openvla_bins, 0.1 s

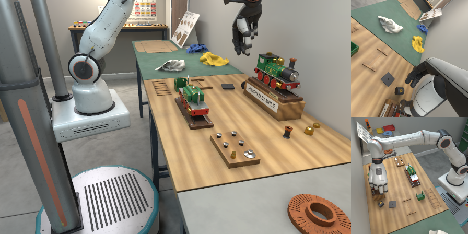R 301 -291 980, 20 92 33, -7 -32 94, 50, tips 22 31 176, 34 102 178, 9 102 177, -14 57 94, -30 56 85. Base. Camera 1260, 1 -88 -48

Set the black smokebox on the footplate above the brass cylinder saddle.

128 132 131 128 123 123 94 128 128 128 128 128 128 128 128 128 128 128 128 128 128 128 128 128 128
